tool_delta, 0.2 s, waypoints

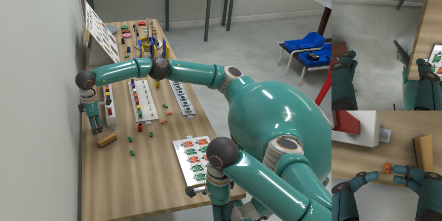R -294 813 926, 0 100 1, 43 1 -90, 28, tips 0 -25 130, 12 20 131, -12 20 130. L 128 725 474, 1 100 0, -20 0 98, 126, tips 0 75 145, 12 -74 147, -12 -74 147. Base. Camera 1640, 0 61 79, 100 0 0

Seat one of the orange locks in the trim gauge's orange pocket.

R500500500500500500497t500503499i500500500m500499499 L500500500 B500500500
